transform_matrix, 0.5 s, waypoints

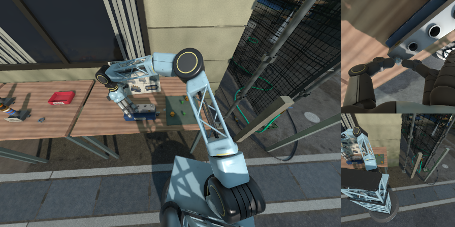R 449 688 957, 0 0 -100, -44 -90 1, 16, tips 0 -21 158, 30 125 157, 0 18 160, -30 122 160. Base. Camera 10 220 1626, 56 13 -82, 23 -97 0
matrix: 0.900 -0.436 -0.003 0.449 -0.437 -0.900 -0.004 0.688 -0.001 0.005 -1.000 0.957; gripper: 0.016; thumb: 0.000 -0.021 0.158; index: 0.030 0.125 0.157; middle: 0.000 0.018 0.160; ring: -0.030 0.122 0.160
base: 0.000 0.000 0.000

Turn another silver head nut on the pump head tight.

matrix: 0.910 -0.415 -0.007 0.449 -0.415 -0.910 0.000 0.688 -0.006 0.003 -1.000 0.957; gripper: 0.010; thumb: 0.000 -0.022 0.158; middle: 0.000 0.013 0.160; ring: -0.030 0.125 0.156
